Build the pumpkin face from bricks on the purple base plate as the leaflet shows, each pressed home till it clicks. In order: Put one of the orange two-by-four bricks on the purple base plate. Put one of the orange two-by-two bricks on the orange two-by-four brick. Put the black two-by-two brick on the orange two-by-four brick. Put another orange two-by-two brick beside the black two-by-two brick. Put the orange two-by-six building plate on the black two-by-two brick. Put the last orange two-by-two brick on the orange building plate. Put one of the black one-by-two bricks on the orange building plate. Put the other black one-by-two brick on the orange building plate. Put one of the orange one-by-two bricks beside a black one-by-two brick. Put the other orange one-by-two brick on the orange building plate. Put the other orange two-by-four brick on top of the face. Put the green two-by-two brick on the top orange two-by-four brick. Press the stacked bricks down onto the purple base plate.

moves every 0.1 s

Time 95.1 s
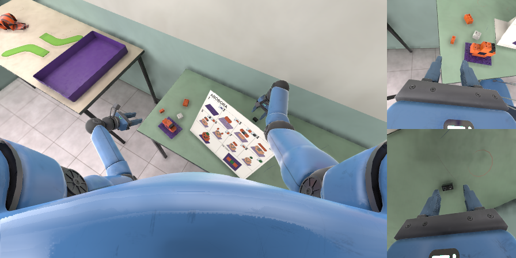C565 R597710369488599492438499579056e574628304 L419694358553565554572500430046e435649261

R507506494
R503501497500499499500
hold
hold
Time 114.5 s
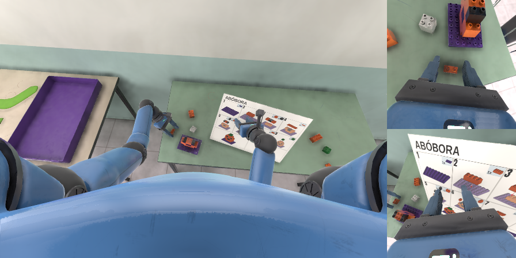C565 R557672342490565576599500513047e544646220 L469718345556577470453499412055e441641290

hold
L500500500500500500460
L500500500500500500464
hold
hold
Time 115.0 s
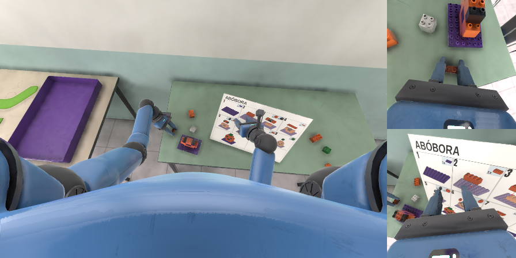C565 R557672342490565576599500513047e544646220 L469718345556577470453499412030e441641290

R503497501500501500509 L500497500
R507493501500502500500 L500490500
R516486502500504500500 L501482499
R526477504501507500500 L504473498501500500500
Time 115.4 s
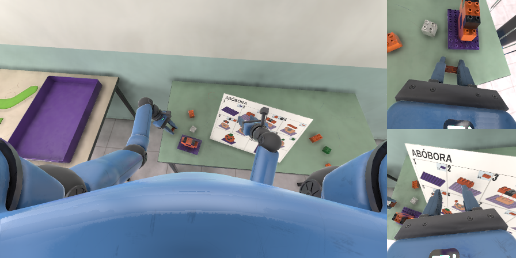C565 R563667342494564576600501508056e543646222 L469712345555578470453500412030e441642287

R534470506501509500500 L512470494501499501500
R539466507500511499500 L523473487501497502500
R542465506500512500500 L533476482502496502500
R544465505500512500500 L540477478502495501500
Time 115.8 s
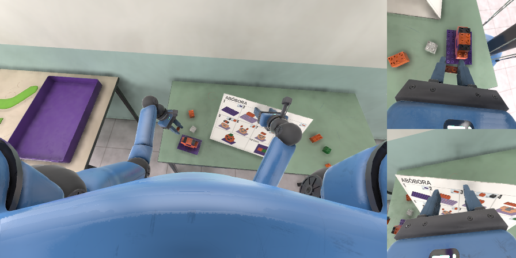C565 R580653345506564577600501491056e544649233 L480701339554580476457501410030e444646276

R546468503500512500500 L543480474501495500500
R548473501500513500500 L544486472499495498500
R551479498500514500500 L542492472498494497500
R554484495500515499500 L538496474498495497500
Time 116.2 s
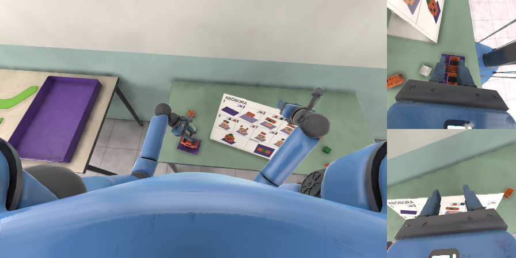C565 R602641345521564574596501471056e550650247 L499695327557579479465501406030e446649263

R555491491500515499500 L528503480498496497500
R554498488500515499500 L516513488
R554504486501515500500 L507517495
R553509484501514500500 L501515499
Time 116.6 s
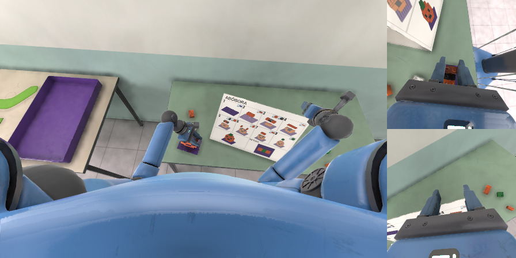C565 R626641339537563568587501451056e556650254 L505700322560578480467500405030e446650258

R551514482500514499500 L500511500
R549518480500514499500
R547522478500513499500
R545525478500513499500
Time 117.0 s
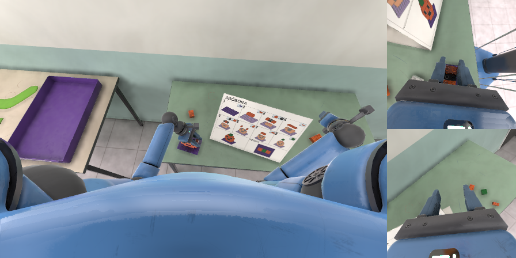C565 R648650330551563559575501434056e560650255 L505702323560578480467500405030e446650259

R542528477500512499500
R538532476500512499500
R534536475500511499500
R530539475500510500500
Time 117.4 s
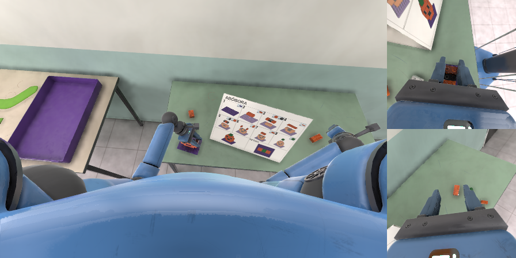C565 R665664319560563549563500422056e561650254 L505702322560578480467500405030e446650258

R527541474500509500500
R524543474500509499500
R522544475500508499500
R522544475500508499500
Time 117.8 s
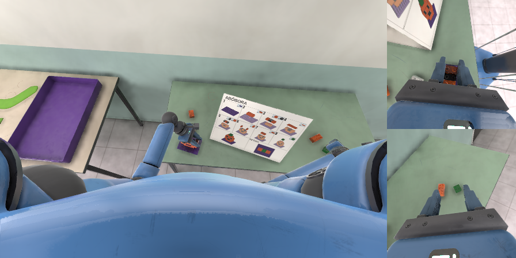C565 R676683308567562542553501415056e562650253 L505702323560578480467500405030e446650259

R522544474500508500500
R522544474499508500500
R520542476499508499500
R518538478500507499500
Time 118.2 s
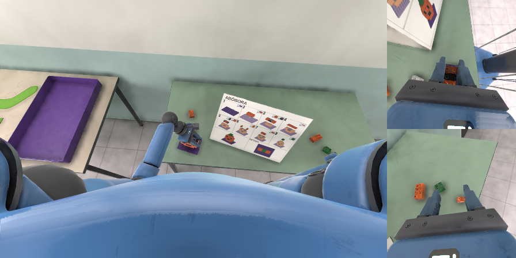C565 R686701296571562533542500409056e568649254 L505702322560578480467500405030e446650259

R514531482500506500500
R510520488500504500500
R505511493
hold
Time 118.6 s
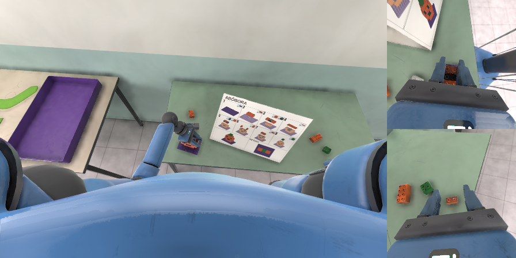C565 R690709292573562530538500407056e574647255 L505702322560578480467500405030e446650258

hold
hold
hold
L498502500499499499500
L497503499499499498500
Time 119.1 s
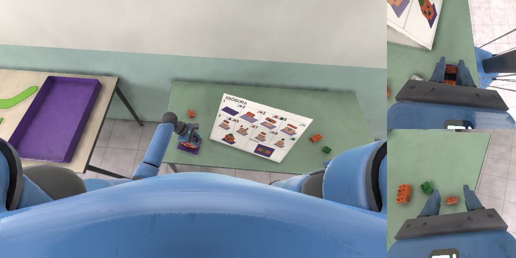C565 R690709292573562530538500407056e574647255 L505703323560577480468500405030e446650259

L498503499
L499503500
L500503500
L500503500
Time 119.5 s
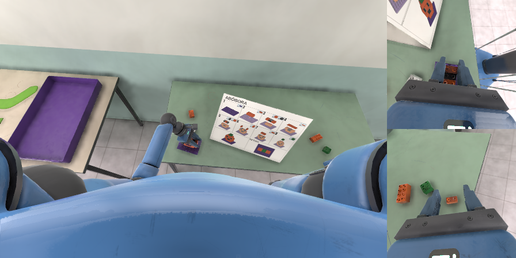C565 R690709292573562530538500407056e574647255 L505704322561576480468500405030e446650258

L500504500
L500506500
L501508499
L502510499
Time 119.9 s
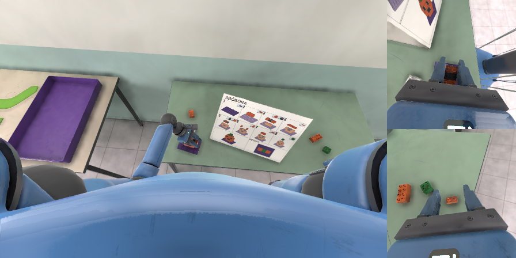C565 R690709292573562530538500407056e574647255 L505705323561576479468500405030e446650259

L502511499
L502510499
L500506499
L499502499
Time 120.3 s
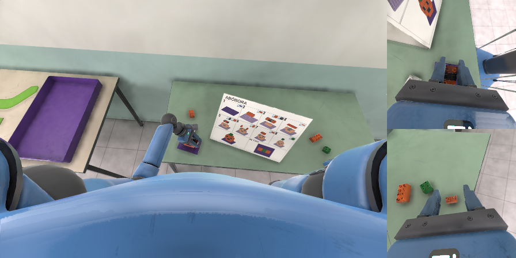C565 R690709292573562530538500407056e574647255 L505706323561576480468500405030e446650259

L499501499
hold
hold
hold
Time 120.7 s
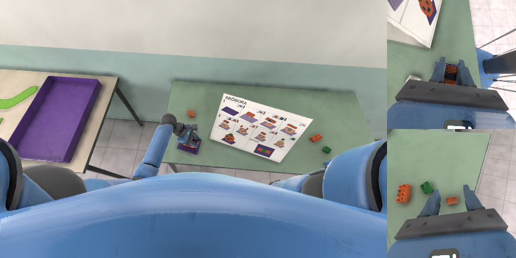C565 R690709292573562530538500407056e574647255 L505705322561576480468500405030e446650258

hold
R501505502
R503511504
R505516506
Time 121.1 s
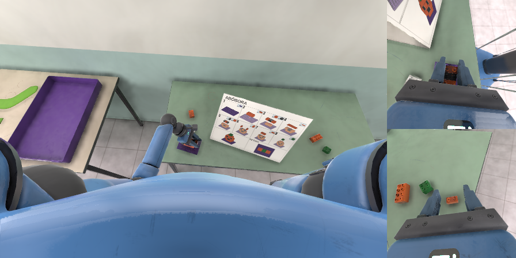C565 R690711293573562530538500407056e575647255 L505706322561576480468500405030e446650258

R505519506500499500500
R503517504
R502511502
R501505501
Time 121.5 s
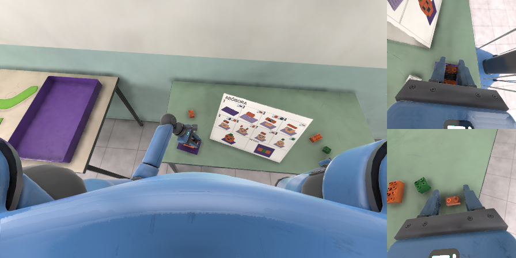C565 R692718295573562530538500408056e581645257 L504706322561576480468500405030e446650258

hold
hold
R500500499499500500460 L500501500500500500516
R500500499499500500460
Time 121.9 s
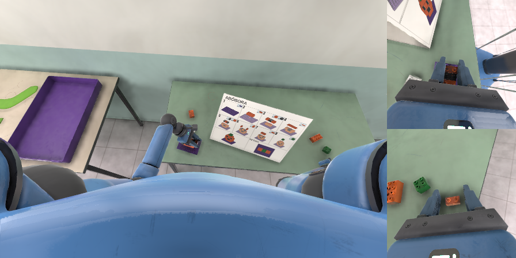C565 R692719294573562530538500408056e582645257 L504706322561576480468500405030e446650258

R500500500500500500460
hold
R500500500500500500460
R500499500500500500464
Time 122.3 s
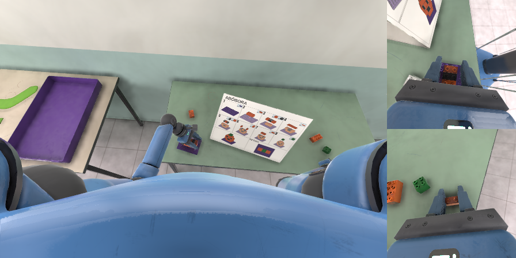C565 R692719294573562530538500408031e582645257 L504706322561576480468500405046e446650258

hold
hold
R500499500 L500498500
R500494500 L499494500
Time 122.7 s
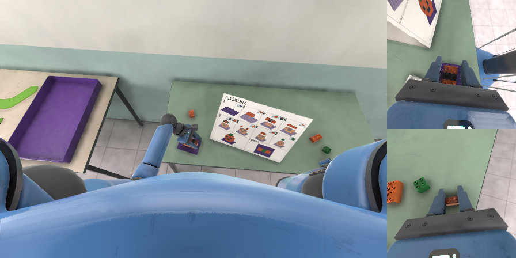C565 R692718294573562530538500408031e582645257 L504705322561576480468500405046e446650258

R499486501 L498488501
R498473502 L497479503500499500500
R495462503501498499500 L496472506500496499500
R487456508501496499500 L496474511499492499500
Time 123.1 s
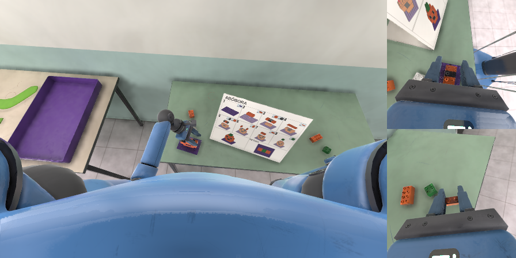C565 R690705296572561532540500408031e575647256 L503696324563576482473500404046e445650258

R480453513501494499500 L497479517499488498500
R477452516501493500500 L498479523500485498500
R477453517501493500500 L497478525500483498500
R477453516501493500500 L497477526500482497500
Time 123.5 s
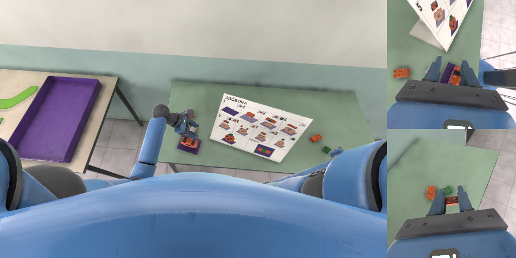C565 R681686301570561538548501412031e565649253 L502687333567574495493500400046e445650258

R476453516502492500500 L497477525500482497500
R474455517502491500500 L497477525500483497500
R470458518501490500500 L497477526501483497500
R465462520500488500500 L496477526501482498500
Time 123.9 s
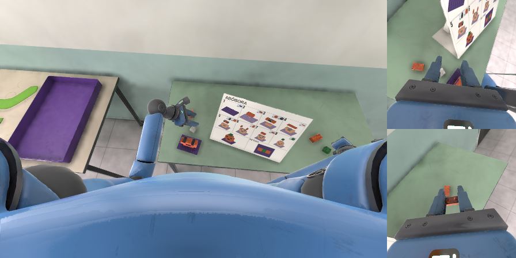C565 R667664310563560549560502420031e559650252 L501676346569571516523500403046e445650259

R461467521500487500500 L496477526501482498500
R456473522500485500500 L496476526501482498500
R452479522499484501500 L495476526501482498500
R450484521498483501500 L495477525502482498500
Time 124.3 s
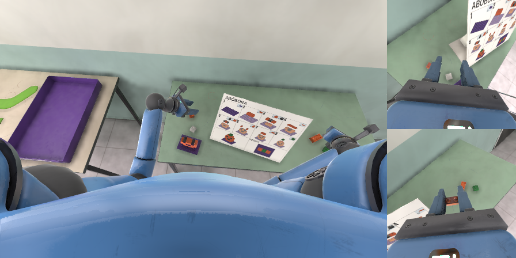C565 R647653319551561561576501435031e554650250 L498665358563569536549500413046e446649262

R448488521498482501500 L495477525502482498500
R447491521499482501500 L495476526502483498500
R446493521499482501500 L495477525502483498500
R445494521499482501500 L495479523502484498500
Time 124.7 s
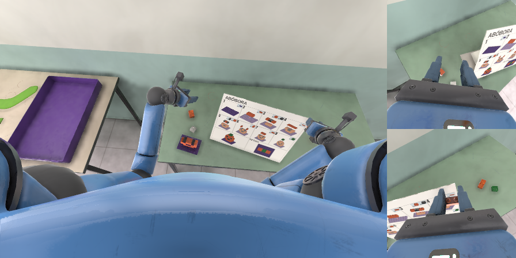C565 R624649328533563570590500457031e548650246 L496655369554566553570500429046e447649266

R445495520499481500500 L495482520502486498500
R445495519500481500500 L496487514501490499500
R445496518500482501500 L498492508501494500500
R444497517500482501500 L499496503
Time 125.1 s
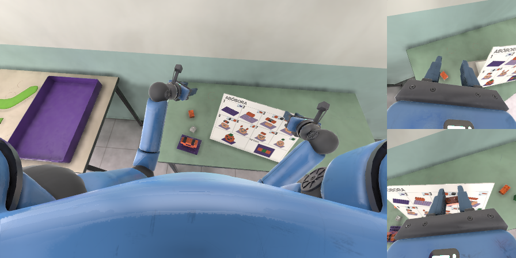C565 R600647335513564576598500483031e544650242 L495650374547564561579500439046e449648269

R443498517501482501500 L500499500500499500500
R443500515501482501500
R443503513500481501500 L500500500
R443505511501481501500
